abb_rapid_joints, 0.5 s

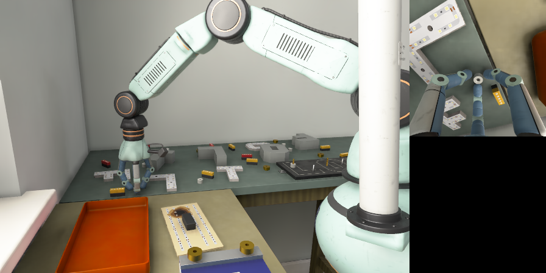R joints -27 51 76 -5 47 -62, 521 282 15, 0 0 -100, -4 100 0, 26, tips 0 -21 147, 18 11 147, -18 11 147. Torso joints 280. Base. Camera -205 687 381, 70 -66 -25, -69 -73 0
MoveAbsJ [-27.2,50.7,75.7,-4.5,46.9,-62.0], vmax, fine, tool0;
g_MoveTo 26.1;
Set_thumb [0.0,-21.1,146.6];
Set_index [18.1,10.6,146.8];
Set_middle [-18.4,10.5,146.8];
Set_torso [280.1];
Set_base [0.0,0.0,0.0];

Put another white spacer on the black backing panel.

g_MoveTo 0.0;
Set_thumb [0.0,-10.2,143.7];
Set_index [5.9,3.2,142.9];
Set_middle [-6.3,3.1,142.9];
Set_base [0.1,-0.2,0.0];
